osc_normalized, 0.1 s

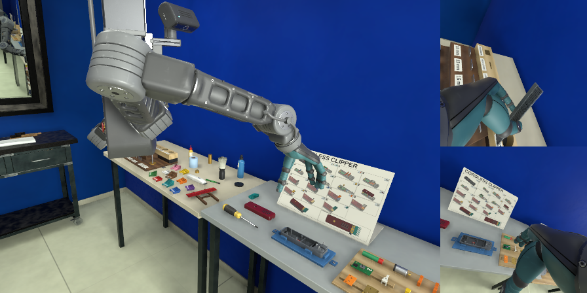R 392 -509 1217, 0 0 -100, 100 0 0, 96, tips 15 -12 123, 21 106 124, 4 106 125, -13 107 122. L 216 807 1044, 92 -20 -33, -4 -90 43, 11, tips 15 -28 124, 15 -65 125, 6 -45 64, -10 -42 57. Base. Camera -79 -1050 1534, 38 88 -30, 92 -39 3

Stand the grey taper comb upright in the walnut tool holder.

[0.000, 0.000, 0.000, 0.000, 0.000, 0.000, -1.00, 0.000, 0.000, 0.000, 0.000, 0.000, 0.000, 0.000, 0.000, 0.000, 0.000, 0.000, 0.000, -0.035, 0.100, 0.000, 0.051, -0.056, 0.077, 1.00, 0.000, 0.000, 0.000, 0.000, 0.000, 0.000, 0.000, 0.000, 0.000, 0.000, 0.000, 0.000, 0.000, 0.000, 0.000]
